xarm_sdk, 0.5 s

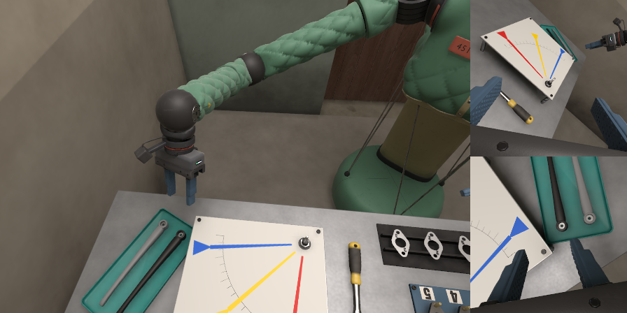R 957 -343 167, 39 22 -89, 19 -97 -16, 52. L 698 156 299, 64 -63 -44, -51 -78 37, 110. Camera 1088 7 749, -41 -45 -79, -69 72 -6
right.set_servo_cartesian([957.5, -343.1, 167.3, -170.1, -24.9, 6.9])
right.set_gripper_position(402)
left.set_servo_cartesian([697.8, 155.5, 299.1, 139.9, -54.9, 1.5])
left.set_gripper_position(850)

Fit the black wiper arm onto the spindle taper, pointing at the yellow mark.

right.set_servo_cartesian([994.6, -330.7, 119.8, -172.7, -20.3, 6.7])
left.set_servo_cartesian([697.8, 155.8, 298.9, 139.8, -55.0, 1.5])
